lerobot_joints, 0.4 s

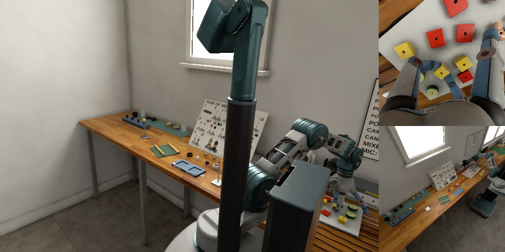R joints 108 12 45 77 0 58 -43, -224 -569 877, 0 0 -100, 23 -97 0, 24, tips 0 -23 157, 114 0 147, 0 20 157, -113 0 147. Torso joints 589. Base. Camera -248 562 1558, 58 -75 -33, -79 -62 2
{"j1.pos": 107.8, "j2.pos": 11.6, "j3.pos": 44.9, "j4.pos": 77.2, "j5.pos": 0.2, "j6.pos": 57.8, "j7.pos": -43.2, "grip.pos": 15, "thumb_x.pos": 0.0, "thumb_y.pos": -23.1, "thumb_z.pos": 156.9, "index_x.pos": 114.1, "index_y.pos": 0.0, "index_z.pos": 146.5, "middle_x.pos": 0.0, "middle_y.pos": 19.8, "middle_z.pos": 157.1, "ring_x.pos": -113.3, "ring_y.pos": 0.0, "ring_z.pos": 146.8, "t1.pos": 588.9, "forward.pos": 0.0, "left.pos": 0.0, "turn_left.pos": 0.0}

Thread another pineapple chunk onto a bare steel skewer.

{"j1.pos": 106.3, "j2.pos": 12.0, "j3.pos": 39.6, "j4.pos": 78.0, "j5.pos": 0.3, "j6.pos": 62.4, "j7.pos": -41.1, "grip.pos": 6, "thumb_x.pos": 0.0, "thumb_y.pos": -19.2, "thumb_z.pos": 155.4, "index_x.pos": 109.9, "index_y.pos": 0.0, "index_z.pos": 148.7, "middle_x.pos": 0.0, "middle_y.pos": 13.6, "middle_z.pos": 154.6, "ring_x.pos": -107.1, "ring_y.pos": 0.0, "ring_z.pos": 150.6, "t1.pos": 589.0, "forward.pos": -0.1, "left.pos": 0.0, "turn_left.pos": 0.0}
